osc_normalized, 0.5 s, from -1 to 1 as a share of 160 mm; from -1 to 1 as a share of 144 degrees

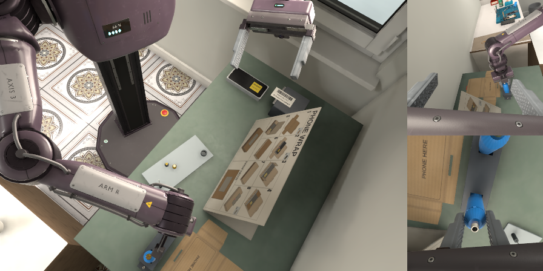R 560 -119 115, 0 0 -100, -78 -63 0, 32. L 441 142 567, 58 -69 -42, -81 -43 -41, 110. Base. Camera 635 -167 974, -29 30 -91, 53 84 10

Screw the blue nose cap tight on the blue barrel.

[-0.002, 0.001, -0.001, -0.002, -0.002, -0.420, 0.53, 0.000, 0.000, 0.000, 0.000, 0.000, 0.000, -1.00, 0.000, 0.000, 0.000]
